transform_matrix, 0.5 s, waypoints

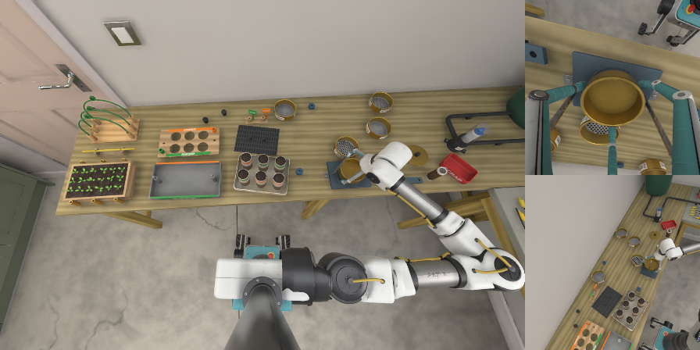R 452 -400 51, 23 6 -97, 21 97 11, 110, tips 0 -60 199, 54 31 200, -54 31 200. Base. Camera 73 -10 960, 36 1 -93, 2 -100 -1
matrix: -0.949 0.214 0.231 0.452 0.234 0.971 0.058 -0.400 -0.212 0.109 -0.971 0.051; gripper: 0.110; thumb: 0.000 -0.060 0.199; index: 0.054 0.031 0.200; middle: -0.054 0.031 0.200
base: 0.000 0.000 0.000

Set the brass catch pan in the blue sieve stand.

matrix: -0.948 0.215 0.234 0.452 0.234 0.970 0.058 -0.401 -0.215 0.110 -0.970 0.038; gripper: 0.097; thumb: 0.000 -0.061 0.199; index: 0.054 0.031 0.199; middle: -0.055 0.032 0.200
